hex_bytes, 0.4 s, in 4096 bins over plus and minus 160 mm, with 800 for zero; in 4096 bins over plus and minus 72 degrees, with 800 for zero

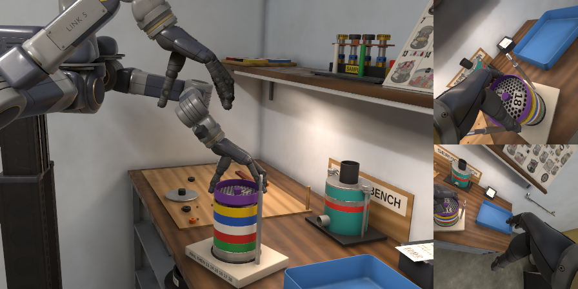R -39 115 807, 0 100 0, 100 0 9, 96, tips 15 -12 123, 21 106 124, 4 106 125, -13 107 122, -28 104 102. L 61 382 1076, 4 100 -5, -100 4 2, 96, tips 14 22 119, 21 -114 121, 4 -112 123, -13 -109 121, -28 -101 104. Base. Camera 589, 0 24 97, 100 -2 0

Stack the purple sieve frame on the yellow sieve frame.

8017FA7FE8008008000008008008008008008008008008008008008008008008008068127497F17FE7FF000800800800800800800800800800800800800800800800800800800
